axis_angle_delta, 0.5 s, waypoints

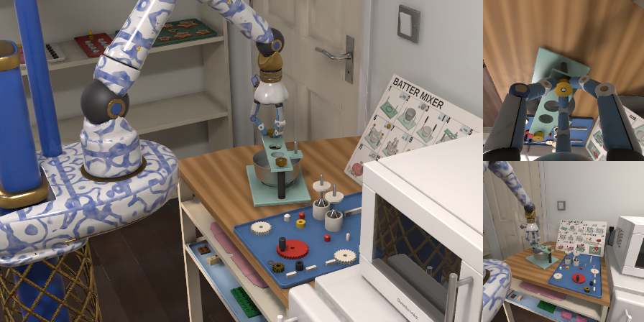R 520 57 926, 0 -1 -100, 89 -45 0, 23, tips 0 -20 146, 18 9 146, -16 10 147. Base. Camera -266 -1564 1753, 35 82 -45, 91 -41 -4

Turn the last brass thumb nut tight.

position: 0.0 -0.1 0.1; rotation: 0.00 -0.02 -1.00 63.1; gripper: 0.8; thumb: 0.0 1.3 -0.5; index: -1.7 -0.6 -0.8; middle: 1.4 -1.1 -0.8
base: 0.0 0.0 0.0
